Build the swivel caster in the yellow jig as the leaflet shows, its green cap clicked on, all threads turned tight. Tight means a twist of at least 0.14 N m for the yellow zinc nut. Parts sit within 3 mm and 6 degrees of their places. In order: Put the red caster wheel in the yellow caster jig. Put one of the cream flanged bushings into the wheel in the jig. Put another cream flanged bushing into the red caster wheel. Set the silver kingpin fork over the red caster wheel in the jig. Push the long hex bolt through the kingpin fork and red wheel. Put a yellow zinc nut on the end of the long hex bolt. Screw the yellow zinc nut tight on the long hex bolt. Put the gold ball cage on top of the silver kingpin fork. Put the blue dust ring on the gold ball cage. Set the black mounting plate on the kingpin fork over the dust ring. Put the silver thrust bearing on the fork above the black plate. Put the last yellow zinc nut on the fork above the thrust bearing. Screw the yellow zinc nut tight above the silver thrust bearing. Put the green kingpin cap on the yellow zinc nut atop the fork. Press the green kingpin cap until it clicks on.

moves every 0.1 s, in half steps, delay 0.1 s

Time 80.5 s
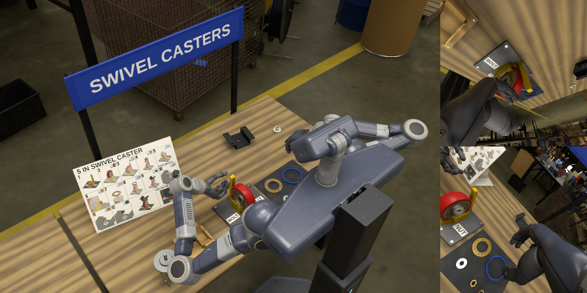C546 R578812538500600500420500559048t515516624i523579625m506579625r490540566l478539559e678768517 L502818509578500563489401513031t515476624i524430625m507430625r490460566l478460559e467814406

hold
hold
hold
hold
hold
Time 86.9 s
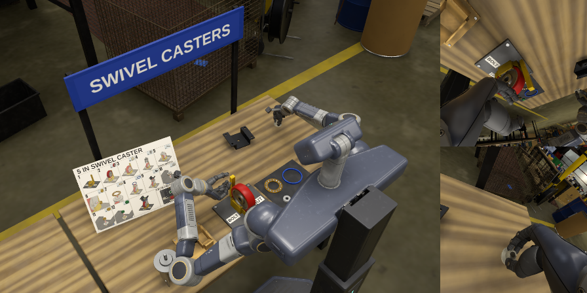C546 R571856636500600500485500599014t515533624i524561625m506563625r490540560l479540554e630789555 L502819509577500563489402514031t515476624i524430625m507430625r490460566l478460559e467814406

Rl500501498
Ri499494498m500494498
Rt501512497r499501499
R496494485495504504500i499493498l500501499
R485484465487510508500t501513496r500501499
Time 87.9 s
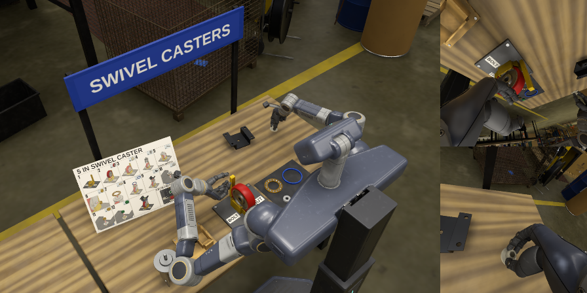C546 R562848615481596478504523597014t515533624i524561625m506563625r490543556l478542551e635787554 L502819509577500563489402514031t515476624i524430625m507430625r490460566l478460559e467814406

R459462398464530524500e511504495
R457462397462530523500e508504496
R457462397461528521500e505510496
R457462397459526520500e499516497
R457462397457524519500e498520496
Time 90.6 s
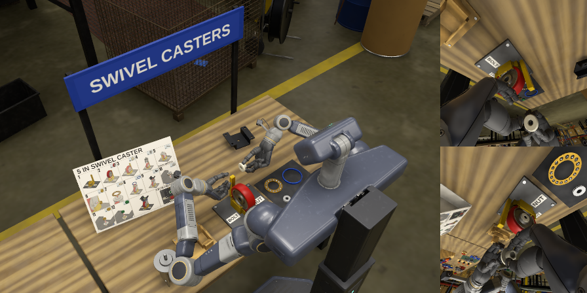C546 R521813524422500438511598486014t515533624i524561625m506562625r490543556l478542551e631810546 L501819509577500563489402514031t515476624i524430625m507430625r490460566l478460559e467814406

B484498500
B470497500
R510494492 B464496500
B470497500
B485499501
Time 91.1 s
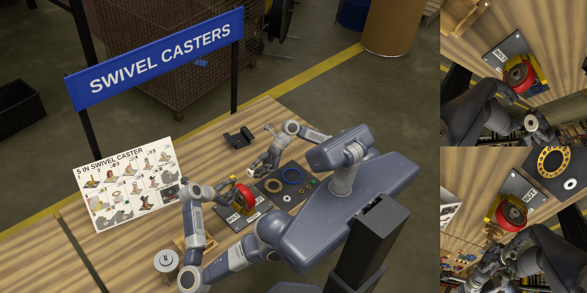C546 R532812512422500438511599487014t515533624i524561625m506562625r490543556l478542551e641810536 L513818497577500563490401513031t515476624i524430625m507430625r490460566l478460559e477814395

hold
hold
hold
hold
hold
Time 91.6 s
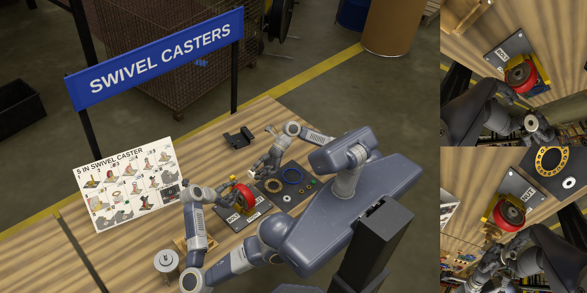C546 R530814514422500438512598486014t515533624i524561625m506562625r490543556l478542551e640810536 L511819499577500563489402514031t515476624i524430625m507430625r490460566l478460559e477814395

hold
hold
hold
hold
R489510488 L502498497511500508500t500504500i500496500m500496500
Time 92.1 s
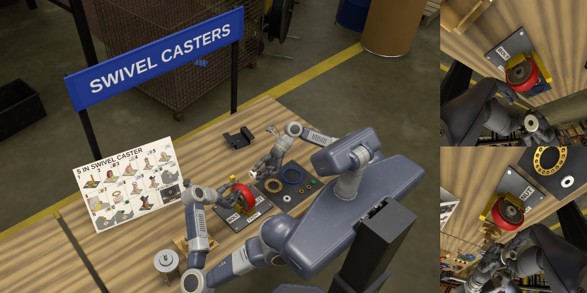C546 R531814514422500438512598486014t515533624i524561625m506562625r490543556l478542551e640810536 L511819499577500563489402514031t515476624i524430625m507430625r490460566l478460559e477814395

R479518478t502514495i499494498m499493497 L502498494522500518500t500512500i500488500m500488500
R476520476 L499498494531500526500
R477518481 L498500496539500532500
R488512489 L498500496545500536500e538534466
L498500496547502538500
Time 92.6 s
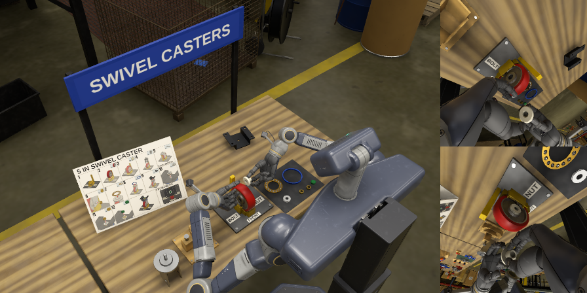C546 R525818509422500438511598486013t516534624i524561625m506562625r490543556l478542551e636813536 L511819498577500563515403482055t515488624i524418625m507418625r490460566l478460559e484821387

L501498496547502538500
L501498496547500538500e561544472
Rt501513496i499493498 L498498496547500538500
L498500496545500536500
L503500500544500535500
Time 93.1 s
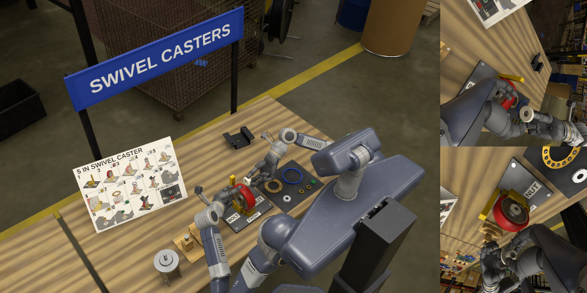C546 R525818509422500438511598486013t516534624i524561625m506562625r490543556l478542551e636813536 L510819497578499563547435440055t515488624i524418625m507418625r490460566l478460559e503833380

L511498505539500532500e564532499
L522500513524500522500
L526500518512500511500
L518500513
hold
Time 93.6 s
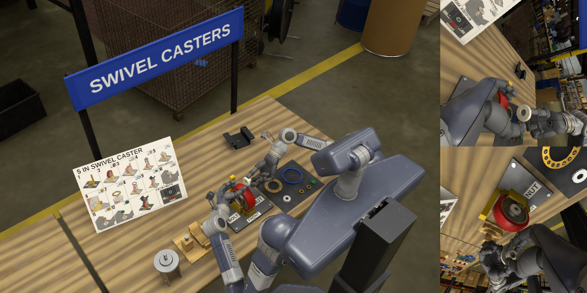C546 R525818509422500438511598486013t516534624i524561625m506562625r490543556l478542551e636813536 L514819500578500563555453431055t515488624i524418625m507418625r490460566l478460559e513839382

hold
Rt500512496
hold
hold
L514498508501502498500
L526498516
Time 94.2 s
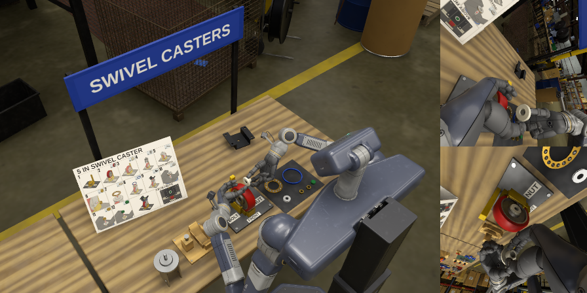C546 R525818509422500438511598486013t516533624i524561625m506562625r490543556l478542551e636813536 L516819502579499562554453430055t515488624i524418625m507418625r490460566l478460559e513839382

L525500517503500500500
L521500512
L516500509
L511498505
hold
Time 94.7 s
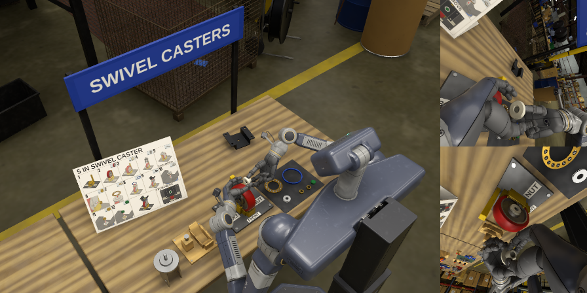C546 R525818509422500438511598486013t516533624i524561625m506562625r490543556l478542551e636813536 L520819505578498562554454430055t515488624i524418625m507418625r490460566l478460559e514841385

L503498500
hold
hold
Lt500495500i500504500m500504500
Lt500494500i500505500m500505500
Li500505500
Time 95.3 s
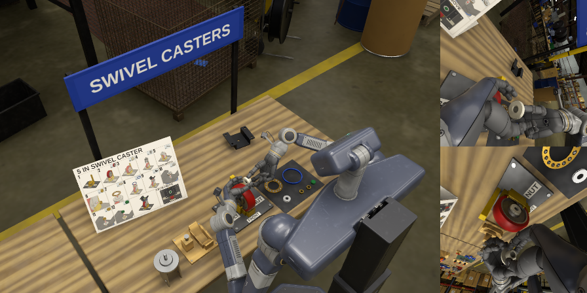C546 R525818509422500438511598486013t516533624i524561625m506562625r490543556l478542551e636813536 L520819505578498562554453430047t515484624i524422625m507422625r490460566l478460559e514841385

Lt500496500i500505500m500505500
Lt500496500i500504500m500505500
Lt500496500i500504500m500505500
Lt500496500i500504500m500505500
Lt500496500i500504500m500505500
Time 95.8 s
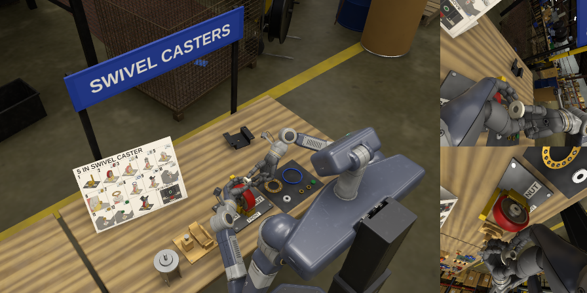C546 R525818509422500438511598486013t516533624i524561625m506562625r490543556l478542551e636813536 L520819505578498562554453430037t515480625i524428625m507428625r490460566l478460559e514841385

Lt500501500i500504500m499500500
Rt499513496i499493498 Li500501500m500499500
Lt500494499m500503499
Lt501488498i499503499m500506498r500500497l501500498
Rt500509497i499495498m500495498 Lt501490499m500505499
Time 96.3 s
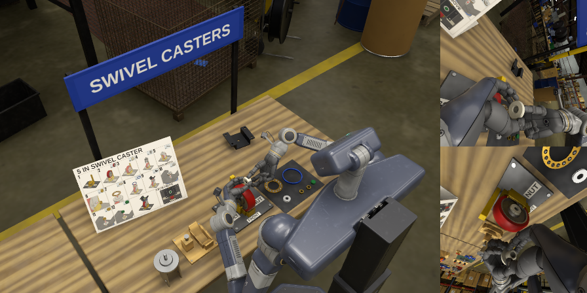C546 R525818509422500438511598486013t515533624i524561625m506562625r490543556l478542551e636813536 L520819505578498562554453430035t515479624i524429625m506429625r490460565l478460559e514841385

Rt500503499i499498499m500498499 Lt501491498i499504499r500500497l501499497
Rt500499500i500501500m500501500 Lt501490498m500505498r500500497
Rt500498500i500502500m500502500 Lr500500497l500500498
Rt500497500i500504500m500504500 Lt500490498i499505499m500506498r500500497l500500498
Rt500496500i500504500m500504500 Lr500500497l500500498
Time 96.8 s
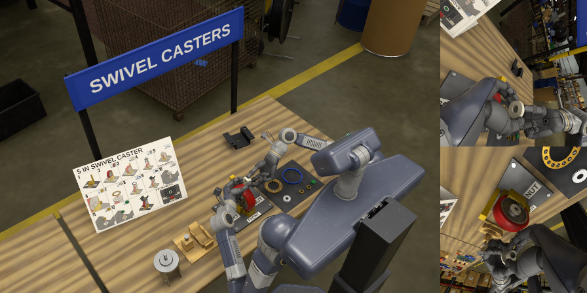C546 R525818509422500438511598486018t515531624i524563625m506565625r490543556l478542551e636813536 L520819505578498562554453430034t515478624i524430625m506429625r490460560l479460555e514841385

Rt500494500i500507500m500506500r500498504l500498504 Ll500499498
Rt500495500i500505500m500503500r500499503l500499503 Lt500489498r500499498l500499498
Rt500496500m501502500r500498507l501498506 Lr500499498l500499498
Rr500499504l500499503 Ll500499498
R504498501r500500504l500500503 Lt501488498r499499499
